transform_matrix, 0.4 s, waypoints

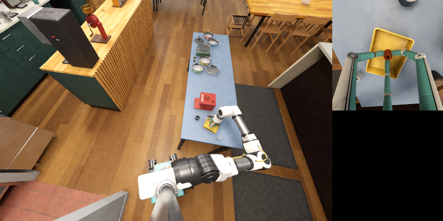R 347 -537 27, 0 0 -100, 52 -86 0, 23, tips 0 -18 199, 16 9 199, -16 8 199. Base. Camera 56 -26 1087, 46 -9 -88, -21 -98 -1
matrix: 0.856 0.517 0.000 0.347 0.517 -0.856 -0.003 -0.537 -0.002 0.002 -1.000 0.027; gripper: 0.023; thumb: 0.000 -0.018 0.199; index: 0.016 0.009 0.199; middle: -0.016 0.008 0.199
base: 0.000 0.000 0.000

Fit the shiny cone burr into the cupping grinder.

matrix: 0.886 0.465 -0.001 0.340 0.465 -0.886 -0.002 -0.538 -0.002 0.001 -1.000 0.073; gripper: 0.036; thumb: 0.000 -0.025 0.199; index: 0.021 0.013 0.199; middle: -0.020 0.012 0.199
